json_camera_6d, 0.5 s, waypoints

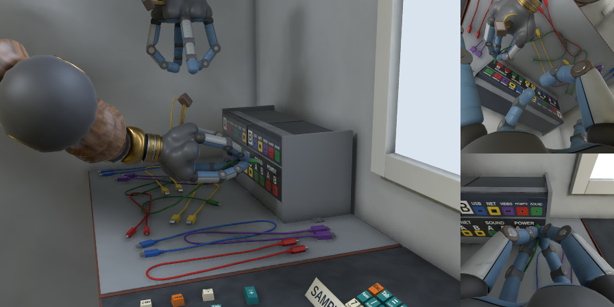R 21 14 1059, 93 13 34, 9 83 -55, 1, tips 0 -10 179, 11 0 178, 0 11 179, -10 0 179. L -102 -183 1087, 2 97 23, -98 7 -20, 20, tips 0 20 163, 144 0 159, 0 -20 162, -144 0 160. Base. Camera 1209, -3 -97 -23
{"right": {"position": [0.021, 0.014, 1.059], "rotation": [0.352, -0.537, -0.766, 0.086, 0.834, -0.545], "gripper": 0.001, "thumb": [0.000, -0.010, 0.179], "index": [0.011, 0.000, 0.178], "middle": [0.000, 0.011, 0.179], "ring": [-0.010, 0.000, 0.179]}, "left": {"position": [-0.102, -0.183, 1.087], "rotation": [0.208, 0.220, -0.953, -0.978, 0.071, -0.197], "gripper": 0.020, "thumb": [0.000, 0.020, 0.163], "index": [0.144, 0.000, 0.159], "middle": [0.000, -0.020, 0.162], "ring": [-0.144, 0.000, 0.160]}, "base": [0.000, 0.000, 0.000]}

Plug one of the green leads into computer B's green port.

{"right": {"position": [0.040, 0.009, 1.066], "rotation": [0.303, -0.540, -0.785, 0.134, 0.840, -0.526], "gripper": 0.000, "thumb": [0.000, 0.000, 0.173], "index": [-0.003, 0.000, 0.170], "middle": [0.000, -0.006, 0.169], "ring": [0.005, 0.000, 0.169]}, "left": {"position": [-0.102, -0.184, 1.087], "rotation": [0.214, 0.218, -0.952, -0.976, 0.073, -0.203], "gripper": 0.020, "thumb": [0.000, 0.019, 0.163], "index": [0.147, 0.000, 0.157], "middle": [0.000, -0.020, 0.162], "ring": [-0.146, 0.000, 0.157]}, "base": [0.000, 0.000, 0.000]}
